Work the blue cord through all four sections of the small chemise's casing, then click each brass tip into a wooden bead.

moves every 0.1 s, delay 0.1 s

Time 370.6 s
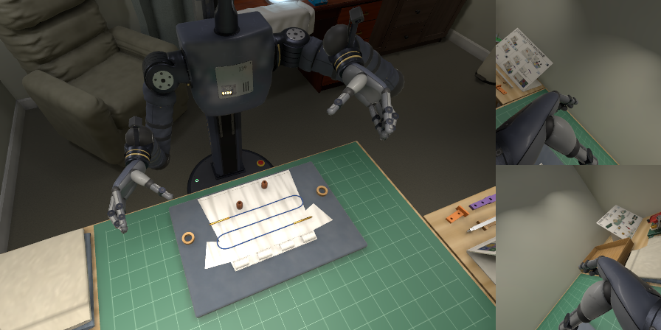C552 R437644329567519428429488431096t515488623i521606624m504606625r487607622l472604602e411709420 L553601356457528414410491542096t515512623i521394624m504394625r487393622l472396602e606637434

hold
R500498500 L500498500
R500493500e500494500 L500493500e500494500
R500487500e500487501 L500487500e500487500
R500481501e500481501 L500481501e500481500
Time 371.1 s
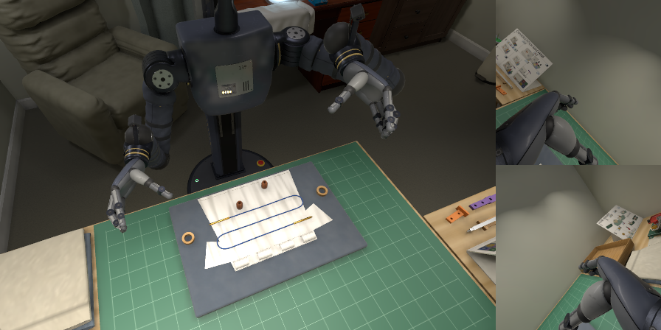C552 R437642329567519428429488431096t515488623i521606624m504606625r487607622l472604602e411708420 L553599355457528414410491542096t515512623i521394624m504394625r487393622l472396602e606636434

R500477501e500479497 L500477501e500478499
R500475500e500478495 L500475500e499477498
R500476500e500478496 L499477500e499478499
R500479500e500479499 L499479500e500479500
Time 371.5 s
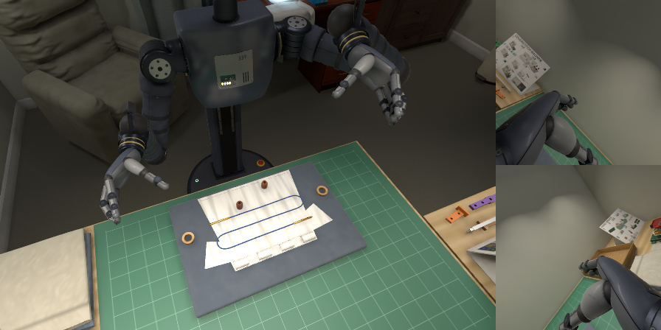C552 R437632329567519428429488431096t515488623i521606624m504606625r487607622l472604602e411699419 L553589356457528414410491542096t515512623i521394624m504394625r487393622l472396602e605627434

R500480500e500480500 L500480500e500480500
R500481500e500481502 L501481500e500481501
R500479500e500479500 L500479500e500479500
R500479500e500479500 L500478500e500479500
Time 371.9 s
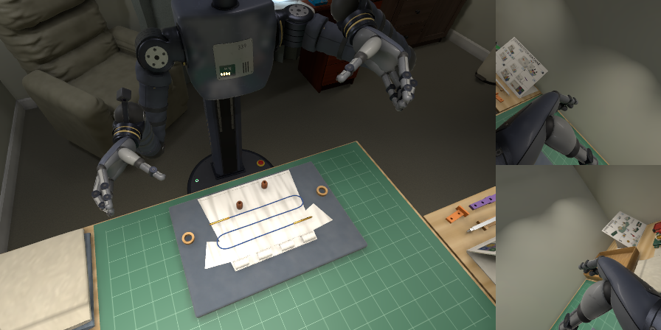C552 R437623329567519428429488431096t515488623i521606624m504606625r487607622l472604602e411690418 L553580356457528414410491542096t515512623i521394624m504394625r487393622l472396602e605618434

R500480500e500479501 L500479500e500479500
R500480500e500480501 L500480501e500480500
R500479500e500480500 L500480501e500480500
R500479501e500480500 L500480500e500479500
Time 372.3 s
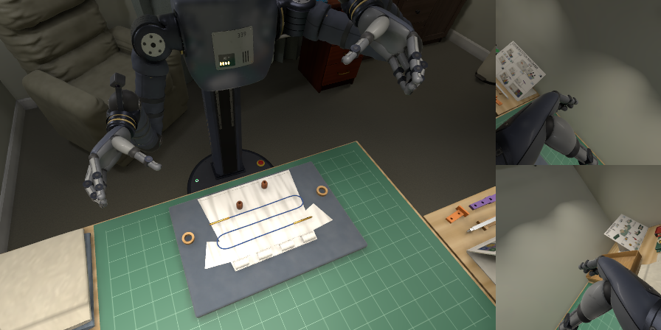C552 R437614329567519428429488431096t515488623i521606624m504606625r487607622l472604602e410681418 L553570356457528414410491542096t515512623i521394624m504394625r487393622l472396602e605608434

R500480500e500480501 L500480500e500480500
R500482500e500480504 L500482500e500481501
R500487500e500482509 L499486500e501483503
R500493500e500490506 L500492500
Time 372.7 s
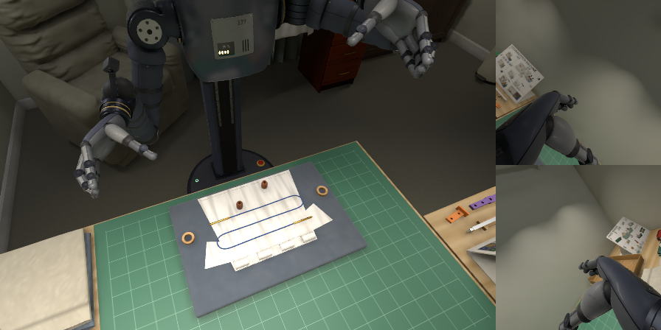C552 R437606329567519428429488431096t515488623i521606624m504606625r487607622l472604602e410672419 L553562356457528414410491542096t515512623i521394624m504394625r487393622l472396602e605600434

Re500497501
R500500500
hold
hold
